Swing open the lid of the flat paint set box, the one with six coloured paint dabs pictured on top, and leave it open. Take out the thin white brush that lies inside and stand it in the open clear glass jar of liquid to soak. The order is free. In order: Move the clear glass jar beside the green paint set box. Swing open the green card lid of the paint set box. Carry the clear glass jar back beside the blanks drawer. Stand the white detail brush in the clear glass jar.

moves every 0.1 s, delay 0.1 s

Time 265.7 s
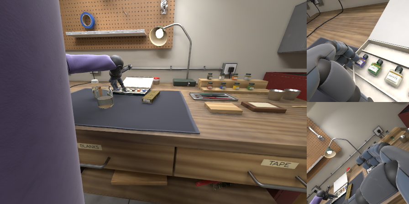C521 R576467248418508557558503582083t517489604i526592607m507592607e588519154 L446542413519595524576501435082t517511604i526408606m507408606e408499327 E552521

hold
hold
L499497499
L499495498
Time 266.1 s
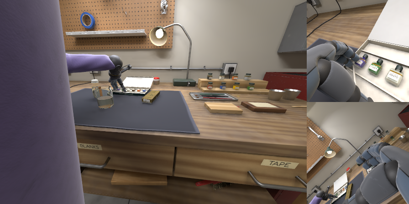C521 R576467248418508557558503582083t517489604i526592607m507592607e588519154 L446542413519595524576501435082t517511604i526408606m507408606e408498327 E552521

L499491498
L500489498
L500485497
L500483495500501500500
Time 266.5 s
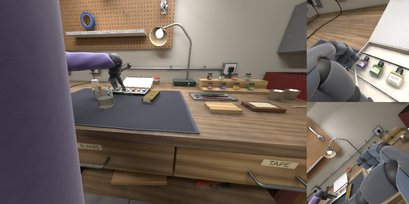C521 R575467248418508557558503582083t517489604i526592607m507592607e588520154 L446539413519595524576501435082t517511604i526408606m507408606e407497327 E552521

L501485493497506503500
L504490492493512506500
L506491492492514508500
L505492492492514508500
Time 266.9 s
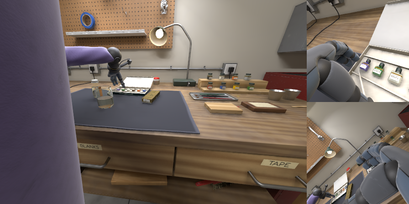C521 R575467248418508557558503582083t517489604i526592607m507592607e588519154 L447534411516598516568501427082t517511604i526408606m507408606e407493328 E552521

L503494494495509504500
hold
L500498498500500500500
hold
